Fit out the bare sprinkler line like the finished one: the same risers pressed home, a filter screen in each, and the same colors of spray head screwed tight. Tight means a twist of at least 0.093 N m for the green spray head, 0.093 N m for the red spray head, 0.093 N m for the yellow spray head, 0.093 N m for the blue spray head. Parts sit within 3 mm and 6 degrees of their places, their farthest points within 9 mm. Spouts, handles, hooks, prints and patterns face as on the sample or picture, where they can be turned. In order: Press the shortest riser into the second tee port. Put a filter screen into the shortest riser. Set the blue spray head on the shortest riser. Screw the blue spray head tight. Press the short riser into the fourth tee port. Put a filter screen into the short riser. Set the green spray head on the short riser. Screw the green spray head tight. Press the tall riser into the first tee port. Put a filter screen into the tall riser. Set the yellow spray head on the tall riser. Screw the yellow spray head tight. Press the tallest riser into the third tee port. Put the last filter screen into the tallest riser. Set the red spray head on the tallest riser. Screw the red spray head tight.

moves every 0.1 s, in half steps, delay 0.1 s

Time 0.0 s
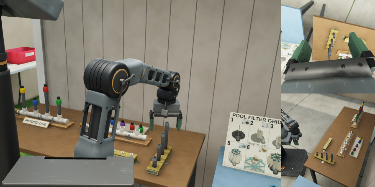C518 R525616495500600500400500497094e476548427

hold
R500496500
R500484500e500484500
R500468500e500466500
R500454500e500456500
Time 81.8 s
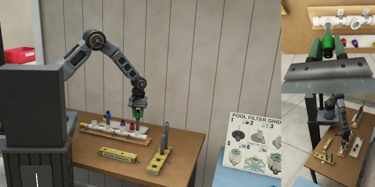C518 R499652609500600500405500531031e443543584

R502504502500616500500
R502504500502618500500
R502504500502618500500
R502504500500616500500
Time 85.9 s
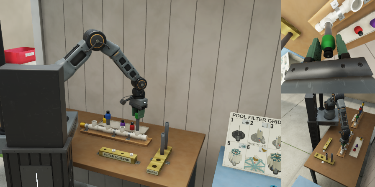C518 R499653609500600500425500566038e443544584

R500500500498384500500
R498500500498386498500
R500500500500386500500
R500500500500392500500
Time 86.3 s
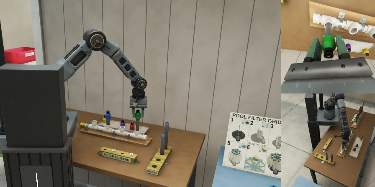C518 R499653609500600500401500489038e443544584

R500500500500430500500
hold
R500500500500496500500
R500500500500500500489
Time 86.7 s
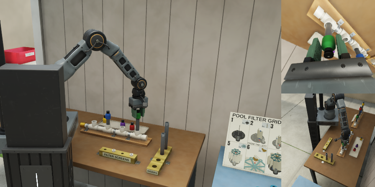C518 R499653609500600500414500450038e443544584

hold
hold
hold
hold
hold
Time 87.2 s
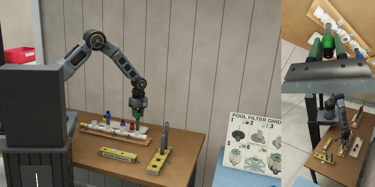C518 R499653609500600500414500450031e443544584

R502500500500508500500
R502500500500546500500
R502500500500588500500
R502500500500612500500
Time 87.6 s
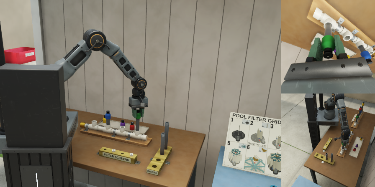C518 R499653609500600500405500469031e443544584

R502500500500616500500
R502500502500616500500
R502500502500616500500
R502500500502618500500
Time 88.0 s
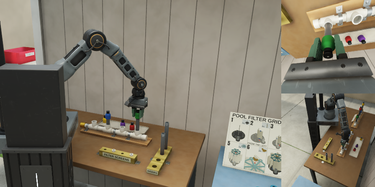C518 R499653609500600500413500549031e443544584

R502500500502618500500
R502500500500618500500
R502500500500616500500
R502500500502616498500
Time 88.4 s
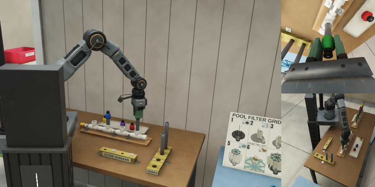C518 R499653609500600500479500598031e443544584

R502500500502616498500
R502500500502618500500
R502500500502618500500
R502500500502616498500
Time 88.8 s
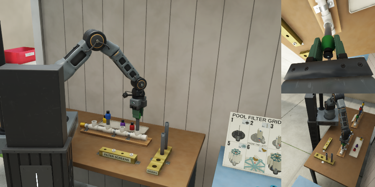C518 R499653609500600500559500581031e443544584

R502500500500616498500
R502500500500616500500
R502500500502616498500
R502500500502616498500
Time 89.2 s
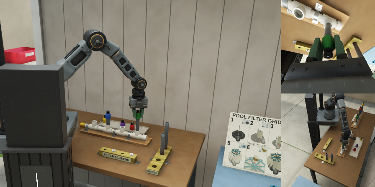C518 R499653609499600499599501511031e443544584

R502500500500614498500
R502500500500614500500
R502500500500608500510
R502500500500570498507
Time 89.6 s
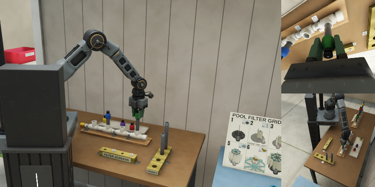C518 R499653609499600500575500434031e443544584

R502500500500526498500
hold
hold
hold
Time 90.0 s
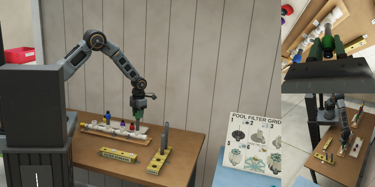C518 R499653609500600500559500420031e443544584

hold
R498500500500500500500
hold
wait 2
R500500500500452500500
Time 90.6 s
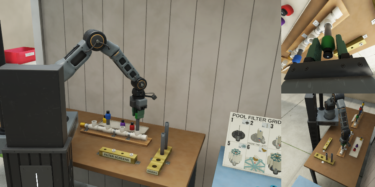C518 R499653609500600500559500420038e443544584

R500500500500406500500
R500500500500386500500
R500500500500386500500
R500500500498386500500
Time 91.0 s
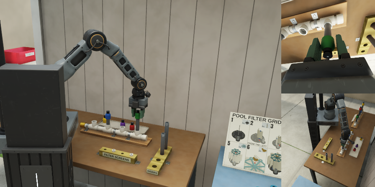C518 R499653609500600500596500471038e443544584

R500500500498384500500
R500500500500384500500
R500500500500384500500
R500500500500384500500
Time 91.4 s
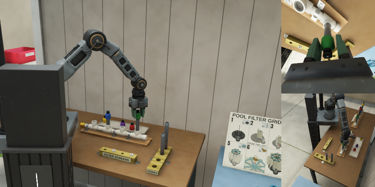C518 R499653609500600500586500551038e443544584

R500500500500384500500
R500500500500386500500
R500500500500386500500
R500500500500384500500
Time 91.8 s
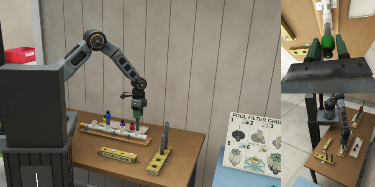C518 R499653609500600500520500598038e443544584

R500500500500384500500
R500500500498384500500
R500500500498384500500
R500500500500386500500
